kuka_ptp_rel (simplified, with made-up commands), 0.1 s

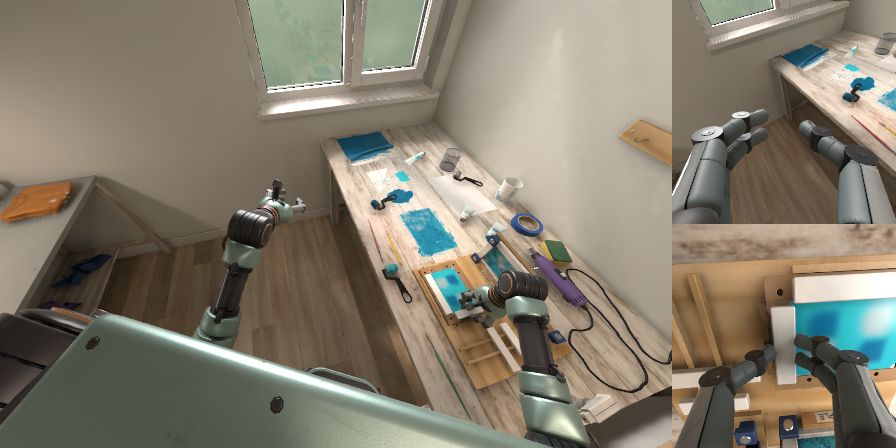R joints 3 20 93 22 -92 -28, 444 -347 48, 5 3 -100, 87 49 6, 18, tips 0 -16 144, 12 18 146, -12 18 146. L joints -5 8 128 0 -63 88, 559 272 295, 87 6 -49, -3 -98 -17, 34, tips 0 26 145, 12 -25 146, -12 -25 146. Torso joints 812. Base. Head 14 52. Camera 126 18 787, 60 15 -79, 24 -97 0

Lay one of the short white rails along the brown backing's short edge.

R: PTP_REL {A1 0.01, A2 -0.10, A3 -0.48, A4 -0.11, A5 0.43, A6 -0.18}
R: GRIP(3.0)
L: GRIP(34.2)
